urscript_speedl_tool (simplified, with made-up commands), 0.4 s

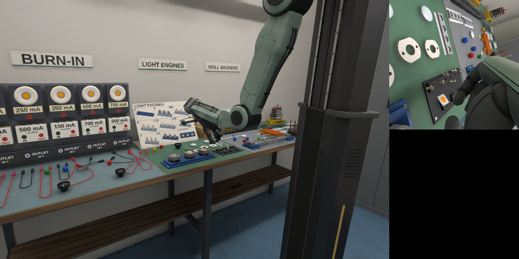R 132 366 1164, 41 87 -27, 52 2 86, 10, tips 22 35 128, 24 76 130, 8 52 89, -14 48 79. Base. Camera 1233, 0 24 97, 100 -2 0

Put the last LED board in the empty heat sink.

speedl(in_tool([-0.004, 0.082, 0.068, 0.29, -0.26, 0.56]), a=5)
rq_move(233)
set_thumb([0.000, 0.000, 0.000])
set_index([0.001, 0.005, 0.004])
set_middle([0.000, -0.003, 0.002])
set_ring([0.003, 0.000, 0.002])
set_base([0.000, 0.000, 0.000])
